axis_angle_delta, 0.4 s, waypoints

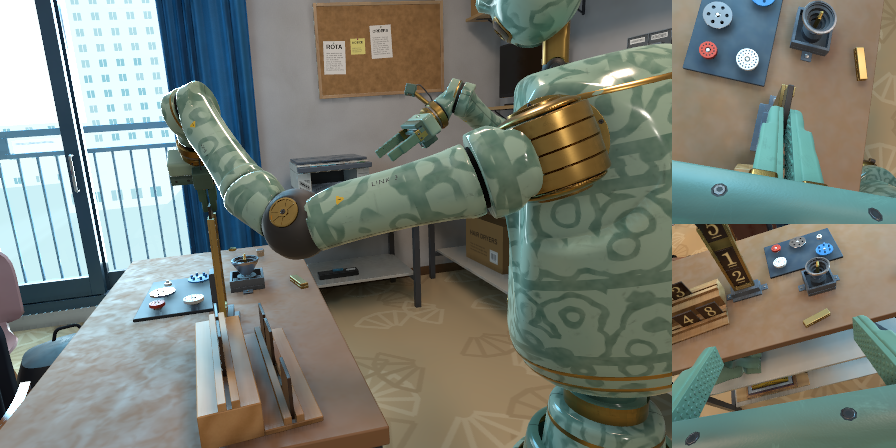R 451 -179 314, 67 50 -54, 59 -81 -1, 110. L 682 170 256, 37 -43 -82, -77 -64 0, 4. Base. Camera 53 816 394, 47 -86 -22, -88 -47 -7

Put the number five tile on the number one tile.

right position: 0.0 0.0 0.0
left position: 0.0 0.0 -0.3; gripper: 0.0
